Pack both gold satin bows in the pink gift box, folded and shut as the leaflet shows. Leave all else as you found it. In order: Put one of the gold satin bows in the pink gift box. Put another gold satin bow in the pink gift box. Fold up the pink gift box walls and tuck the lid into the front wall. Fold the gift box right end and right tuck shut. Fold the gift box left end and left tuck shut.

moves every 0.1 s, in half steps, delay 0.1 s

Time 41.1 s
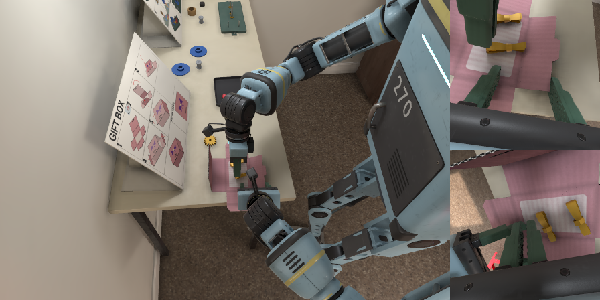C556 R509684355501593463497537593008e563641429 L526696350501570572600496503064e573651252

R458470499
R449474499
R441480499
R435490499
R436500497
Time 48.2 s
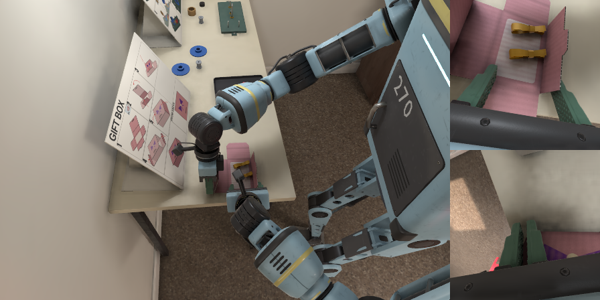C556 R490694345502593462495538593008e552635408 L518696350499569572600496506064e570650254

L506516497497500500500
hold
L504516499
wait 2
R499512501
R499520501
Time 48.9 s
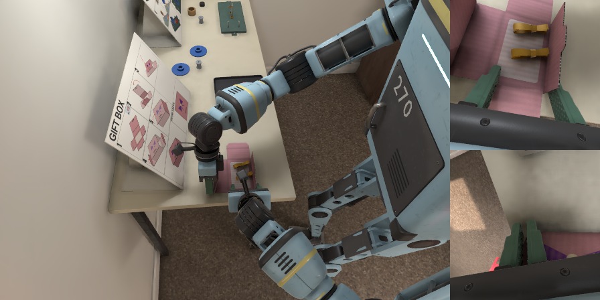C556 R489695345502593462495538593008e552635408 L518696350497569572600498506064e571650253

R503516500
R508508500
R510508499
hold
R508500500
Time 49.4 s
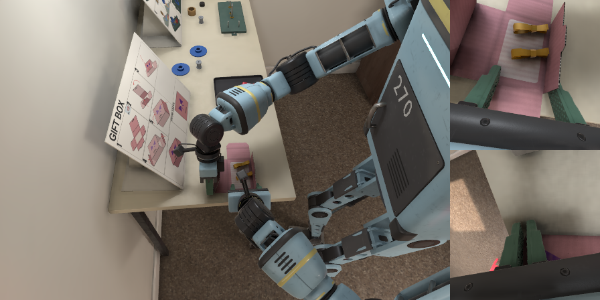C556 R490696345501593462495538593008e553635409 L518696350497569572600498506064e571650253

R508492500
R506482500
R508476500
R511476500
R514478500
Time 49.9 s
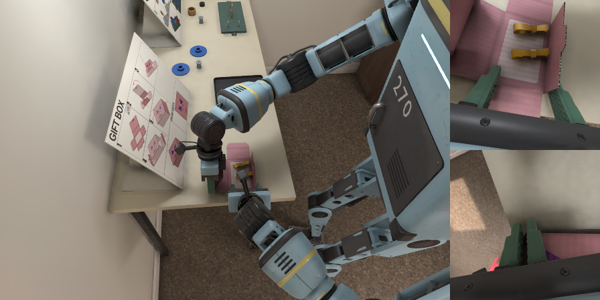C556 R492692345501593462495538593008e554636411 L518696350497569572600498506064e571651253

R520480500
R523482500
R523488500
R518490502500496497521e502500517
R502484517497474497500
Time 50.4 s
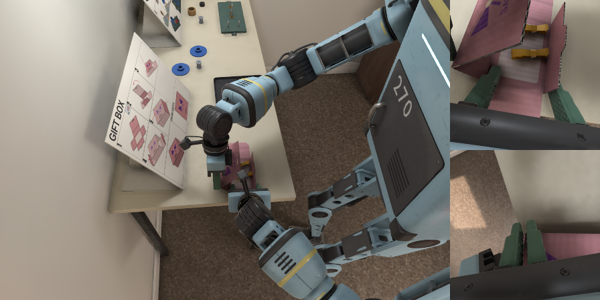C556 R497686346502593462494538592008e555637416 L519696350497569572600498506064e571651253

R485472531492448497540
R482462534487436496500
R494464531486432494531
R508484523487430493500
R518506516490432493526
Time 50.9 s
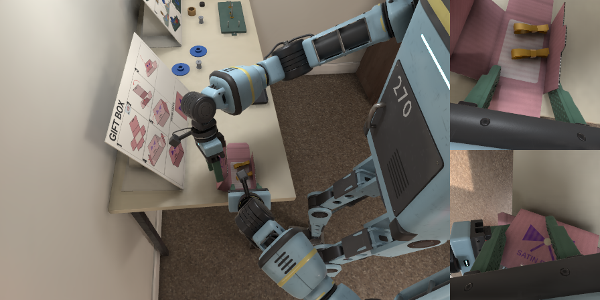C556 R495679353525589461452546575068e547627413 L518696350497569572600498506064e571651253

R520524512493442493500
R518532510496454496505
R525532509504474504500
R531524509510494513489
R534514509511506517500
